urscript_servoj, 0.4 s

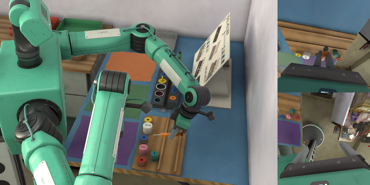R joints 115 77 -69 138 -45 115 -106, 276 -326 334, -8 0 -100, -1 -100 0, 110. L joints 91 3 -99 76 111 -95 51, 532 -62 88, -36 13 -92, -35 -94 1, 14. Torso joints 560. Base. Camera 209 -1170 1158, 14 78 -60, 99 -17 0
servoj([2.0068, 1.3397, -1.2038, 2.4109, -0.7905, 2.0061, -1.8575]) # right
rq_move(0) # right
servoj([1.5924, 0.0607, -1.7297, 1.3195, 1.9410, -1.6666, 0.8821]) # left
rq_move(222) # left
set_torso([0.560])
set_base([0.000, 0.000, 0.0000])

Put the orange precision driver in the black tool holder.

servoj([2.0064, 1.3413, -1.2038, 2.4108, -0.7915, 2.0070, -1.8593]) # right
servoj([1.6572, 0.2700, -1.7310, 1.6221, 1.7353, -1.4868, 0.9683]) # left
rq_move(233) # left
